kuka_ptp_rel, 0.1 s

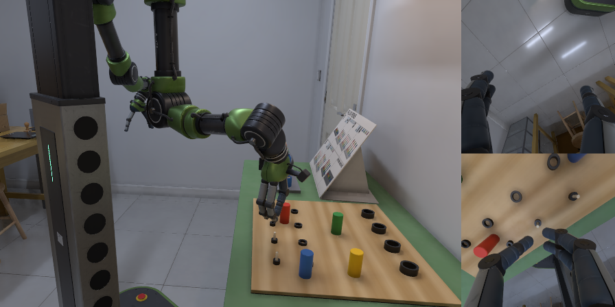R joints 91 -7 103 40 -100 88, 147 -550 88, 0 0 -100, -99 -13 0, 13, tips 0 -16 145, 12 15 147, -12 15 146. L joints 41 32 53 -28 -115 -46, 442 593 98, 0 0 -100, -100 0 0, 126, tips 0 75 145, 12 -74 147, -12 -74 147. Torso joints 765. Base. Camera -451 -983 433, 69 68 -26, 70 -71 2

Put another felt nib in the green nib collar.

R: PTP_REL {A1 0.01, A2 0.14, A3 -2.18, A4 -0.17, A5 1.55, A6 -1.33}
R: GRIP(11.2)
